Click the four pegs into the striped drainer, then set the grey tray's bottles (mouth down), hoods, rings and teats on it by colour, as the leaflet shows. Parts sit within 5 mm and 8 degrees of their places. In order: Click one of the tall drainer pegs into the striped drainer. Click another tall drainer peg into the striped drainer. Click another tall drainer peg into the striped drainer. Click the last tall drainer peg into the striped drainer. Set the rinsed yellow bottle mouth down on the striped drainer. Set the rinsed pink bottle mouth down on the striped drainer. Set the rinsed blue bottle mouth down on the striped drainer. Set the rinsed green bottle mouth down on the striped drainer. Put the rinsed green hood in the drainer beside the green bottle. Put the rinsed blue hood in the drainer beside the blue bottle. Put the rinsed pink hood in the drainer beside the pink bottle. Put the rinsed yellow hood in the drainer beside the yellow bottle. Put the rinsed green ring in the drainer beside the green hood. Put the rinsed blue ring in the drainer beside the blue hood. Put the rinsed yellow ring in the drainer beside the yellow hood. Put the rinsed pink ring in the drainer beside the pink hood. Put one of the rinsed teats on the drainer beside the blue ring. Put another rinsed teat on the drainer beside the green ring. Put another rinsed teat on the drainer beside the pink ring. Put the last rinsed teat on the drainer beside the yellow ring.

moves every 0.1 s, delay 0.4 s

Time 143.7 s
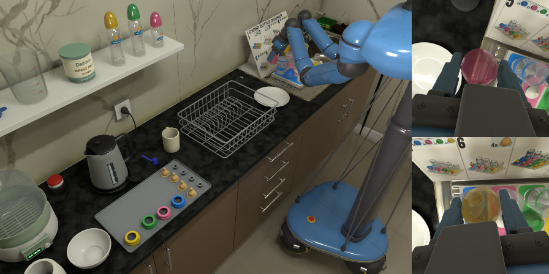C541 R623746735468592523559500581056e684726664 L599744703469592522559500581056e629723616

B499472485
B500477488
B500482490
B500486492
B500491495
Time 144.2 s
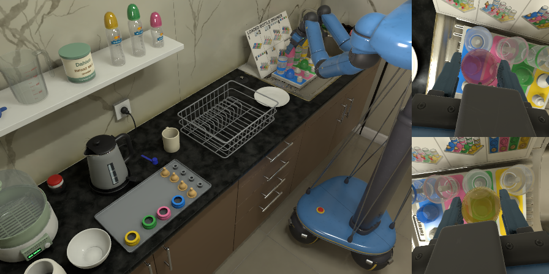C541 R653746753470592525565500576056e710727678 L627744722471592524565500576056e651723635

hold
hold
hold
hold
hold
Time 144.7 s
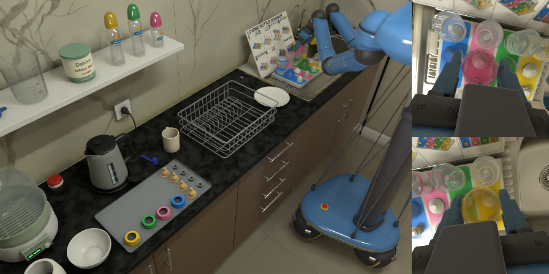C541 R665746759471592526567500574056e722727683 L638744729471592525567500574056e661723642

hold
R506506501 L503507501
R510515500 L504517500
R511527500500501500500 L506528500500501500500
R511536500 L509535501
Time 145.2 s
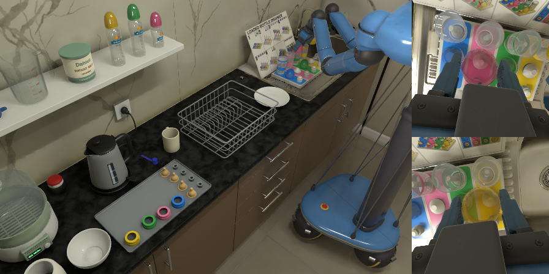C541 R665746758471592526567500574056e722726683 L638744729472592525567500574056e661724642

R508541500 L509540501500501500500
R504541500 L508539501
R501533500500501500500 L505531500501501500500
R500522500 L502521500
R500511499 L500511499
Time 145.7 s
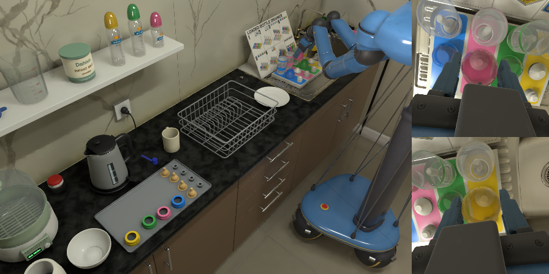C541 R670759759472592526568500573056e726731680 L641757729472593525568500574056e662727639

hold
L500499500
hold
hold
hold
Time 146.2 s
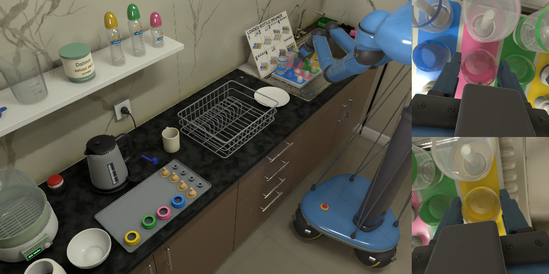C541 R670773759472592526568500573056e728735677 L643770729472592526568500573056e664731635

R499499500
R498499499 L499499499
R499499499
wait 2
R500508500 L500508500
R501516499 L500516499
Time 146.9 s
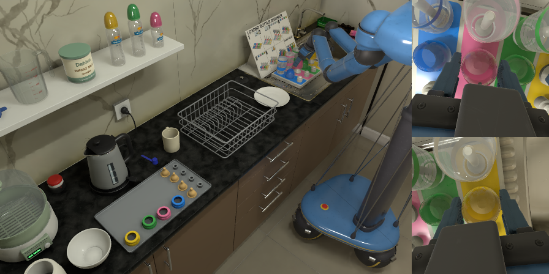C541 R670772759472592526568500573056e728735677 L642770729472592526568500573056e663731635

R501518499 L500518499
R500515500 L500515500
R500512499 L500512499
R500508499500500500511 L500507499500500500511
L500503499
hold
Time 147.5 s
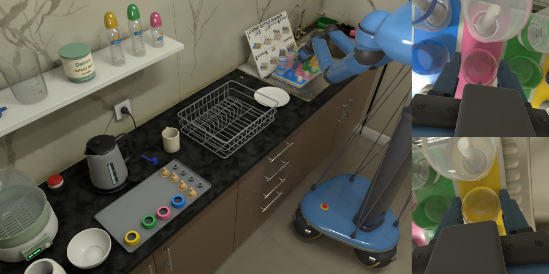C541 R670778758472592526568500573056e729736676 L642775729472592526568500573056e663731635

hold
hold
hold
hold
hold
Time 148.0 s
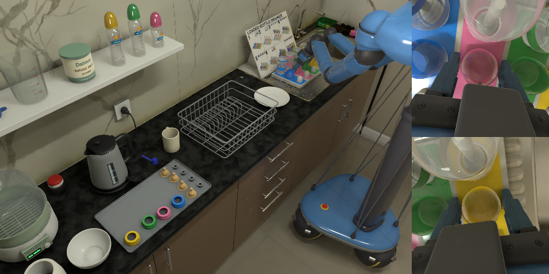C541 R670781758472592526568500573067e729736676 L642779729472592526568500573067e663732634

R503491498 L503493498
R505482494500500500505 L504485495500501500500
R504472488 L502477489501503501500
R499465481499500499500 L498472483502505501500
R488465474 L489473476503507501500
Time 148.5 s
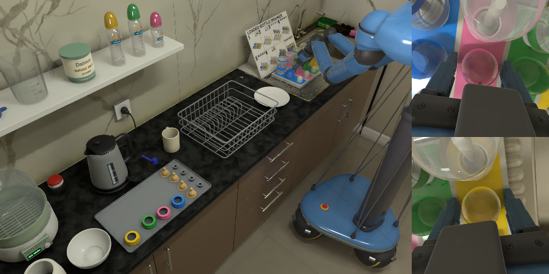C541 R670781758472592526568500573067e729736676 L642779729472592526568500573067e663732634

R477470469499501499500 L479476470503509501500
R469477466498501498500 L474479468503509501500
R466481466 L474480468503509501500
R465483467499500499500 L475481468503509501500
R465483467499501499500 L475481468503509501500
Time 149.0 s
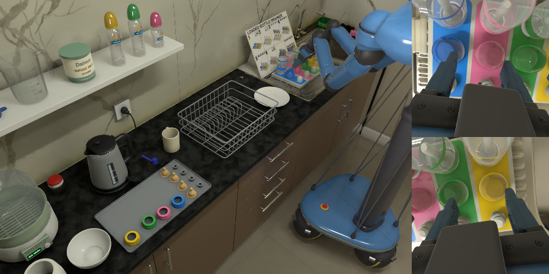C541 R668765749472593526569500573072e728738673 L640766720473591532575499566067e663738628

R465483467499501499500 L475481468502509501500
R465484467498500499500 L474480468503509501500
R465484467498500499500 L474480468503509501500
R465484466 L475481467503509501500
R465483467499500499500 L475481468503509501500
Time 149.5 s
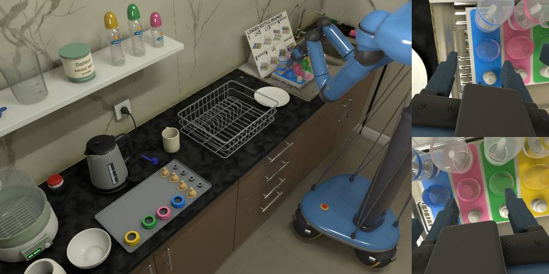C541 R649755730475594524570500571072e717736667 L627755702478588542585496552067e657746614

R465484467499501498500 L476481468503509501500
R467488468 L477485470502508501500
R470493471499500499500 L479492473502507501500
R479503480 L486502482502506501500
R489511490499500500500 L494510491501504501500
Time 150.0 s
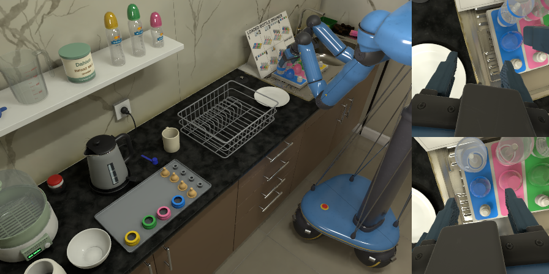C541 R630746712478595522570500571072e704729662 L613744685485585551593495536067e650749605

R497510497 L498508497
L500502500500500500500
hold
hold
hold
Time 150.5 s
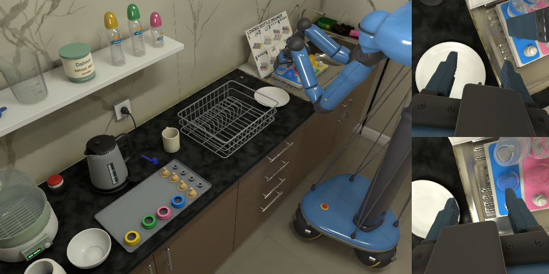C541 R618747701480596521571500571072e696723657 L605744674490583555597495525067e646751598

B500503501
B500507504
B500511506
B500515508
B500520511
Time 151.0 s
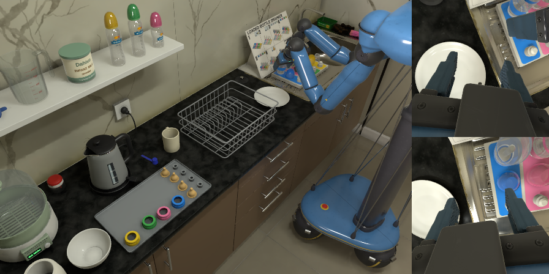C541 R618747701479596521571500571072e696724657 L605744674490583555597495525067e646751597

B499524514
B499528516
B499532517
B500535519
B499539522
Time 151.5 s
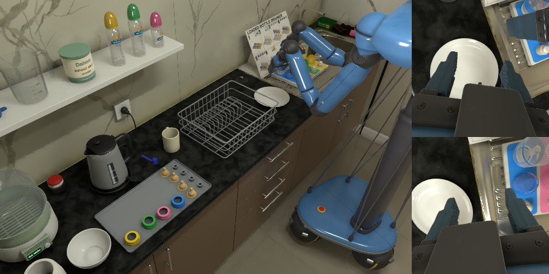C541 R608747694478596520569500573072e688724653 L595744667488583555596495529067e640751592

B499543524
B499546526
B499549528
B498552529
L500500499 B498554530
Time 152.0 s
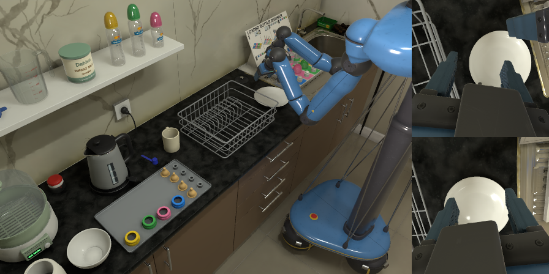C541 R584747674477596518563500578072e668724640 L573744646484583554593495536067e624751576

B498556531
B498558532
B498559533
B498560534
B497562535
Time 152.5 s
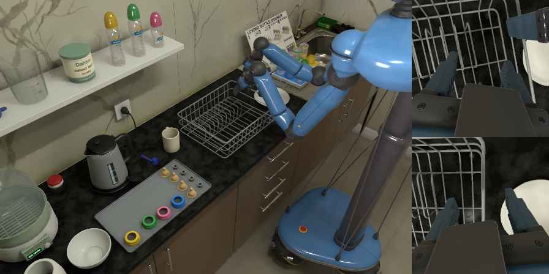C541 R551747642475596516554500584072e639724619 L544744613478583552589495546067e603751550

B497563535
B498563535
B498562535
B498561534
B498561534
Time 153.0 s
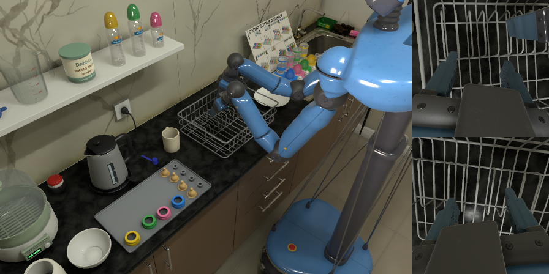C541 R517747601473596512543500590072e608724589 L514744571472583548582495557067e581751516

B498561534
B498559533
B498557532
B498555531
B498553529
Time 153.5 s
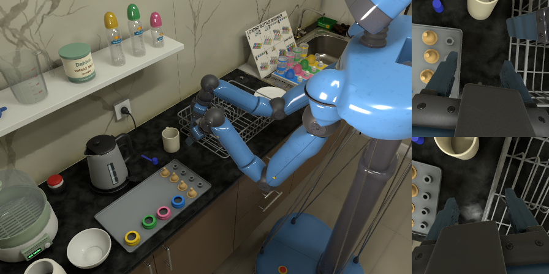C541 R488747554472596509530500595072e580724554 L489744524465583544574495567067e563751478

B498550528
B499547527
B499545525
B499542523
B499538521
